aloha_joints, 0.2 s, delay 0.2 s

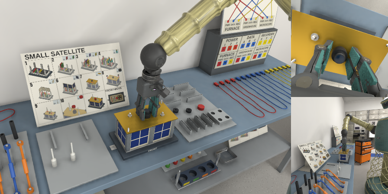R joints 122 23 46 108 -67 -54 -87, 694 -47 942, 0 1 -100, 45 89 1, 42. Torso joints 657. Camera 333 580 1518, 42 -70 -57, -82 -56 9
[2.121, 0.403, 0.798, 1.884, -1.164, -0.951, -1.522, 0.37, 0.657]

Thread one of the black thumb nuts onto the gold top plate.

[2.184, 0.486, 0.801, 1.918, -1.140, -1.007, -1.527, 0.37, 0.657]
